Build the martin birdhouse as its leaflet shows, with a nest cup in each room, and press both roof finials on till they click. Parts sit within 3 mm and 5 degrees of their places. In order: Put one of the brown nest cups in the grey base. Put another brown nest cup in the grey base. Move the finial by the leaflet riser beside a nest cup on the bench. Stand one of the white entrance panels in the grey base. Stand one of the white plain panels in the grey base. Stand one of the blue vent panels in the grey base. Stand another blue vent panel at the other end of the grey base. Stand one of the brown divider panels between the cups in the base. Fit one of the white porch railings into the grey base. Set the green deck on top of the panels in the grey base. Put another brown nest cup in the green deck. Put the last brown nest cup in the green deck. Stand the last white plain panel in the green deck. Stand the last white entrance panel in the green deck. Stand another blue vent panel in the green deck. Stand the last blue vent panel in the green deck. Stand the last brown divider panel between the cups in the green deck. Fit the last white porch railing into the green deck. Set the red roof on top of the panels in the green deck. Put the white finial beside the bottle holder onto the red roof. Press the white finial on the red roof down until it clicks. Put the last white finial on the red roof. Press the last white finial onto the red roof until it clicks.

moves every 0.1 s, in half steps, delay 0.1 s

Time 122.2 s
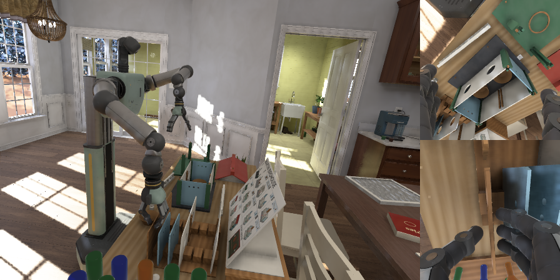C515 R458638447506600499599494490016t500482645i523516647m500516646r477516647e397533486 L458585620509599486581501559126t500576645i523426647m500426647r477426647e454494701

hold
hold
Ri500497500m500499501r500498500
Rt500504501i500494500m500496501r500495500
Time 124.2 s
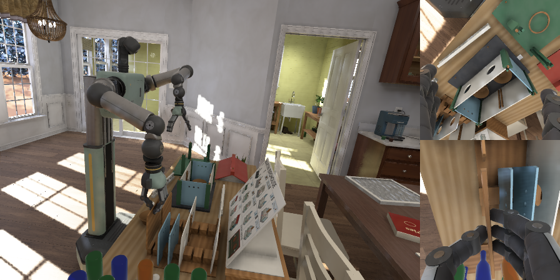C515 R458616447507600499599493490000t500490645i523507647m500507646r477507646e391523484 L458585621509599486581501559126t500576645i523426647m500426647r477426647e454494701

R499404503e499466503
R500414504
R502432516501498502500
R508450533500492500500
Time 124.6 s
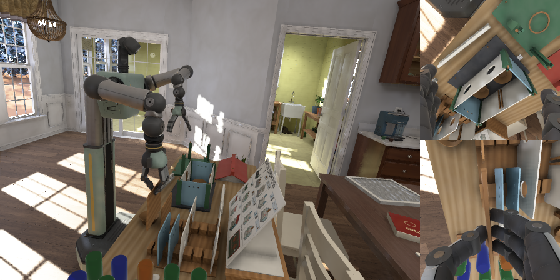C515 R458598448507600499599493491000t500490645i523507647m500507646r477507646e390517484 L458585621509599486581501559126t500576645i523426647m500426647r477426647e454494701

R518466566501482502500
R527472597501474502500e504478505
R532478616503466501500e511480507
R533482624503460501500e519480510
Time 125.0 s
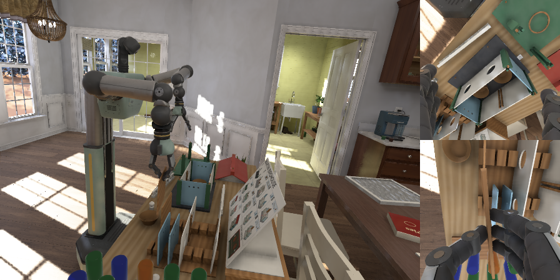C515 R464592467506600500599494510000t500490645i523507647m500507646r477507646e389513484 L458585621509599486581501559126t500576645i523426647m500426647r477426647e454494701

R532488622503458501500e530472517
R533488620503456501500e537472520
R533490620503454501500e542478523
R533494620504452500500e548484525
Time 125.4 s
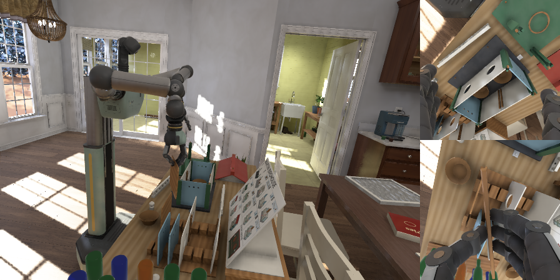C515 R471590493505600503591495542000t500490645i523507647m500507646r477507646e396508488 L458585621509599486581501559126t500576645i523426647m500426647r477426647e454494701

R533492620504452499500e552484530
R534492622504450499500e555482535
R532496622504450499500e559484540
R532496622504450499500
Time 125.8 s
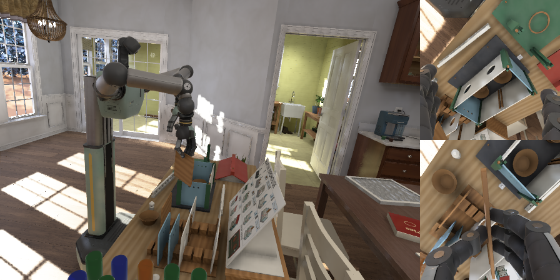C515 R479589518503600506569493572000t500490645i523507647m500507646r477507646e407504495 L458585621509599486581501559126t500576645i523426647m500426647r477426647e454494701

R534498622503452497500
R533500620503454497500
R533500620503456497500e563490562
R531502621503458497500e563490568
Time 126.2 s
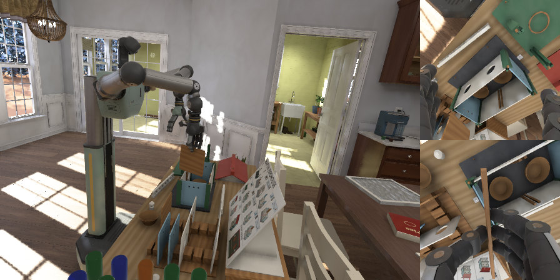C515 R487589544502600509539491591000t500490645i523507647m500507646r477507646e421502506 L458585621509599486581501559126t500576645i523426647m500426647r477426647e454494701

R531504621503462497500e564496575
R530510617503466497500e560502576
R524516594504474499500
R517522570504482499500
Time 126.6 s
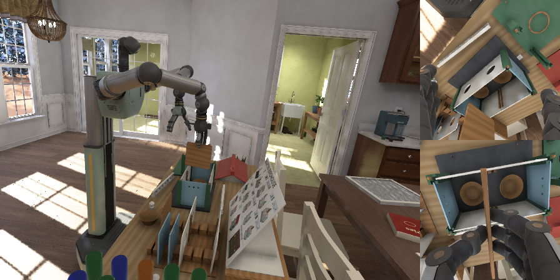C515 R494592568501599511515489598000t500490645i523507647m500507646r477507646e433501521 L458585621509599486581501559126t500576645i523426647m500426647r477426647e454494700

R507530538501490497500
R500530511
R497518499
hold
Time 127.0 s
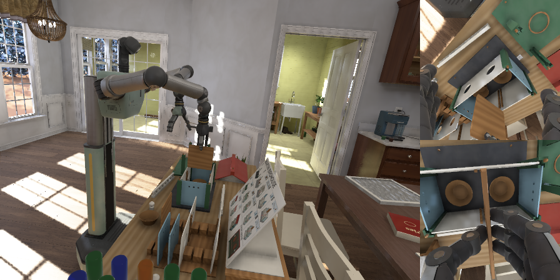C515 R496598573501599512511488599000t500490645i523507647m500507646r477507646e436505524 L458585621509599486581501559126t500576645i523426647m500426647r477426647e454494701

hold
R496498501
hold
R494502502497500499500
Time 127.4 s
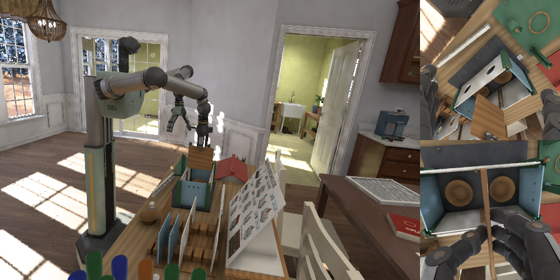C515 R495598573501599512511488599000t500490645i523507647m500507646r477507646e436505524 L458585621509599486581501559126t500576645i523426647m500426647r477426647e454494701

R492504503495500498500
R491508503495500498500
R494508502
R496510501
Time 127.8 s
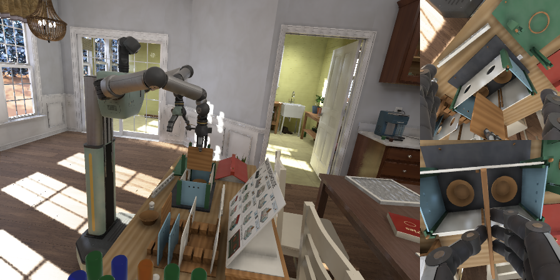C515 R495600573503600509511491599000t500490645i523507647m500507646r477507646e436505524 L458585621509599486581501559126t500576645i523426647m500426647r477426647e454494701

R498510501
R498510501
R498508501
R496508501
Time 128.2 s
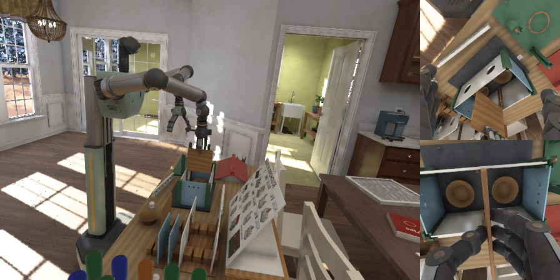C515 R495602573503600509510491599000t500490645i523507647m500507646r477507646e437507525 L458585621509599486581501559126t500576645i523426647m500426647r477426647e454494701

R496510501
R498510501
R498498501
hold
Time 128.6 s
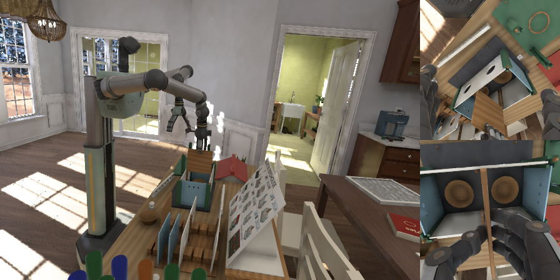C515 R494603573503600509510491599000t500490644i523507646m500507646r477507646e437507525 L458585621509599486581501559126t500576645i523426647m500426647r477426647e454494701

R498498501
hold
hold
hold
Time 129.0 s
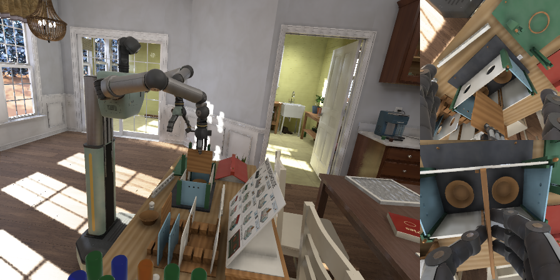C515 R495603573503600509510491599000t500490644i523507646m500507646r477507646e437507525 L458585621509599486581501559126t500576645i523426647m500426647r477426647e454494701

hold
R498498501498500501500
R498500501
R498504501
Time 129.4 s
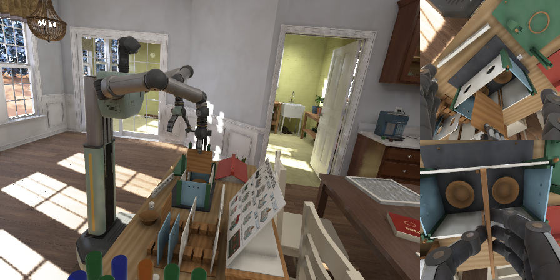C515 R495603573502600508510492599000t500490644i523507646m500507646r477507646e437507525 L458585621509599486581501559126t500576645i523426647m500426647r477426647e454494701

R498508501
R498510501
R498496501
hold
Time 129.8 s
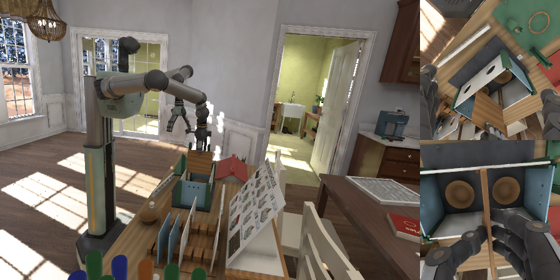C515 R494604573502600508510492599000t500490644i523507647m500507646r477507646e437508525 L458585621509599486581501559126t500576645i523426647m500426647r477426647e454494701

R498492501
hold
hold
hold
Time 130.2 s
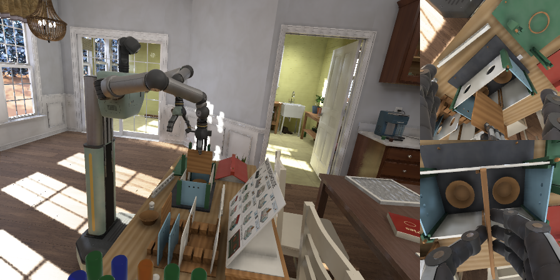C515 R494604573502600508511492599000t500490644i523507647m500507646r477507646e437508525 L458585621509599486581501559126t500576645i523426647m500426647r477426647e454494701

hold
R499496498
R499496496t500525487i500483492m500487495r500484493
R497502497
R496508500
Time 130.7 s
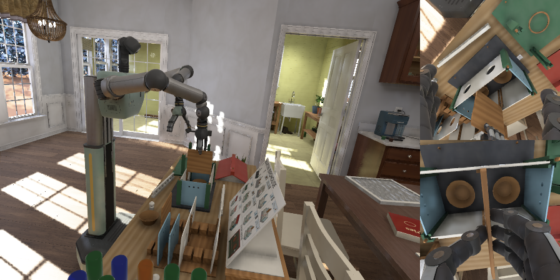C515 R495603573502600508511492599000t500490645i523507647m500507647r477507647e437508525 L458585621509599486581501559126t500576645i523426647m500426647r477426647e454494701

R498506501
hold
hold
R496498501
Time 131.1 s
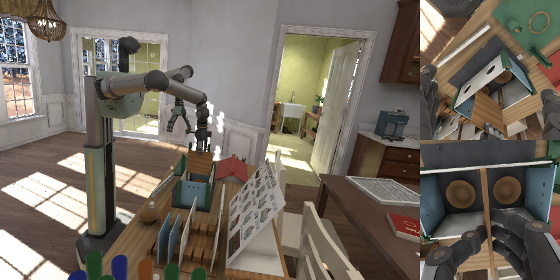C515 R495605573502600508510492599000t500490645i523507647m500507647r477507647e437508525 L458585621509599486581501559126t500576645i523426647m500426647r477426647e454494701

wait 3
R497498499
hold
hold
R496498500
hold
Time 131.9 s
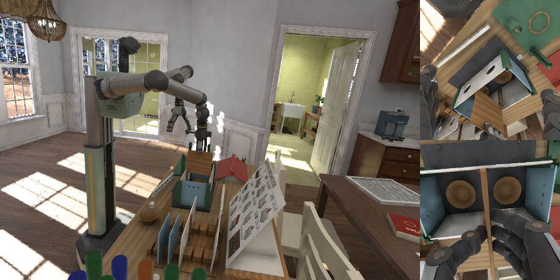C515 R495605572502600508511492599000t500490645i523507647m500507647r477507647e437508524 L458585621509599486581501559126t500576645i523426647m500426647r477426647e454494701

R498498501
R498512501
R497536503
R497560503
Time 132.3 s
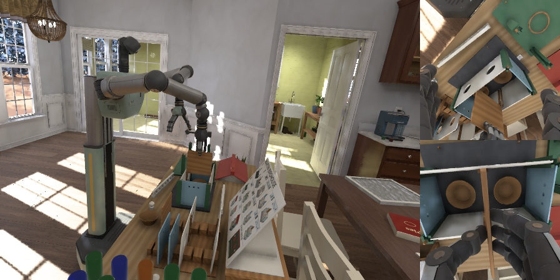C515 R495607572502600508511491599000t500489645i523507647m500507647r477507647e438511525 L458585621509599486581501559126t500576645i523426647m500426647r477426647e454494701

R499574503499500498500
R496580501
R496580501e513546519
R497572503
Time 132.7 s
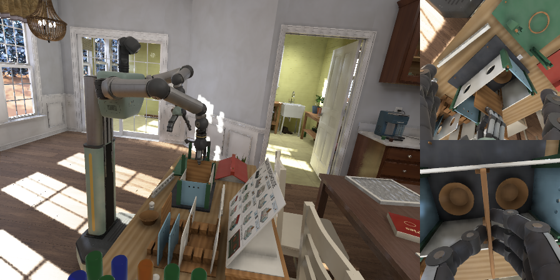C515 R495624573503600508511492599000t500490645i523507647m500507647r477507647e440520527 L458585621509599486581501559126t500576645i523426647m500426647r477426647e454494701

R497556503
R496538501
R496526501
R496514501
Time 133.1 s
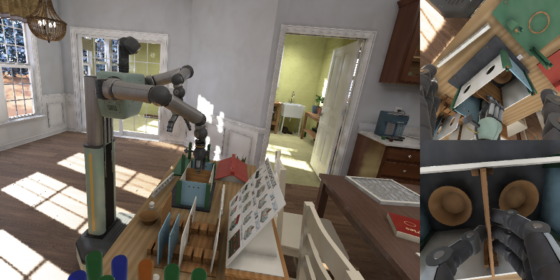C515 R495635573503600508511492599000t500489645i523507647m500507647r477507647e441526529 L458585621509599486581501559126t500576645i523426647m500426647r477426647e454494701

hold
hold
hold
R496500501t500513494i500492496m500493497r500492496
R496498501t500500501i500499500m500499500r500499500
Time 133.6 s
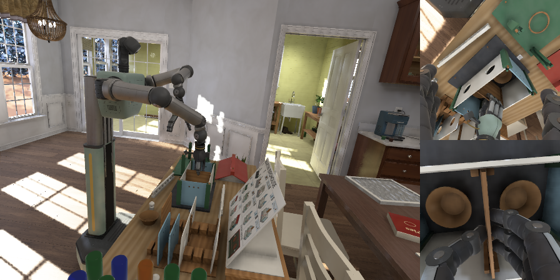C515 R495636573503600508511492599002t500488646i523508647m500508647r477508647e441527529 L458585621509599486581501559126t500576645i523426647m500426647r477426647e454494701

R496496501t500499500i500501500m500501500r500501500
hold
Rt500500499i500501500m500501500r500501500
Rt500500499i500501500m500501500r500501500
Rt500496499i500505499m500505499r500505499
Rt500493499i500507499m500507499r500507499
R498496501i500506500
Rt500497500
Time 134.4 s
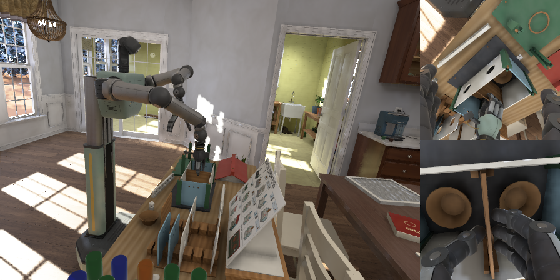C515 R495636573503600508510492599013t500483645i523513646m500513646r477513646e441526529 L458585621509599486581501559126t500576645i523426647m500426647r477426647e454494701

Rt500500501
Rt500501500
hold
Rt500501500
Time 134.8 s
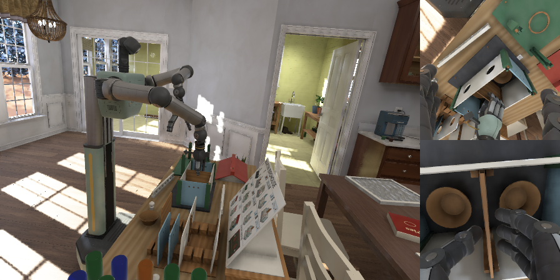C515 R495636573503600508510492599016t500482645i523515647m500516646r477516646e441526528 L458585621509599486581501559126t500576645i523426647m500426647r477426647e454494701

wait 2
R498476501t500496500i500505500m500504500r500504500
R497452497500498500500t500495500m500505500r500505500
R495438474499490498500i500505500
R491436448497480499500e480452469
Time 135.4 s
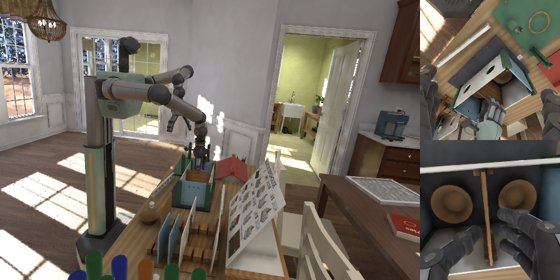C515 R494627571503600508507492599024t500478645i523520647m500520646r477520646e439521525 L458585621509599486581501559126t500576645i523426647m500426647r477426647e454494701

R489440423496470500500e474450463
R487448411496466500500e467456457
R486458409497468499500e468468460
R487464418498472501500e469482462
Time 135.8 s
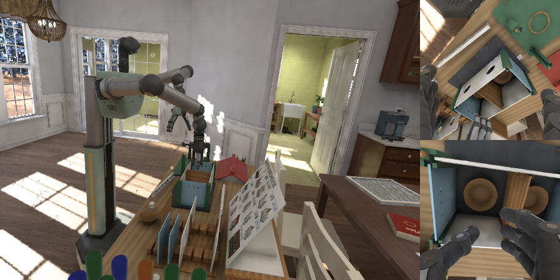C515 R492616553503600506484494599026t500477645i523521647m500521646r477521646e432511515 L458585621509599486581501559126t500576645i523426647m500426647r477426647e454494701

R490474438498480501500e479502472
R494484460498490501500
R495492481498496501500
hold
